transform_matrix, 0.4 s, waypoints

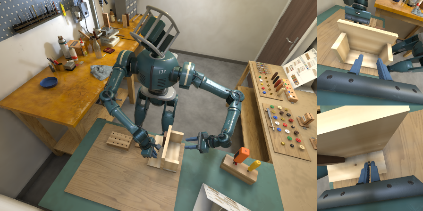R 503 140 76, -2 42 -91, 100 5 0, 6. L 415 310 159, 3 -82 -57, -100 -3 0, 40. Base. Camera 905 227 978, -66 -14 -74, -27 96 5
right matrix: -0.045 0.999 -0.024 0.503 0.906 0.051 0.420 0.140 0.421 -0.003 -0.907 0.076; gripper: 0.006
left matrix: 0.020 -0.999 0.027 0.415 -0.567 -0.033 -0.823 0.310 0.824 0.001 -0.567 0.159; gripper: 0.040
base: 0.000 0.000 0.000

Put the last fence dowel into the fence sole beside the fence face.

right matrix: -0.037 0.999 -0.020 0.504 0.906 0.042 0.420 0.143 0.421 -0.003 -0.907 0.074; gripper: 0.000
left matrix: 0.020 -0.999 0.027 0.415 -0.566 -0.033 -0.824 0.310 0.824 0.001 -0.567 0.159
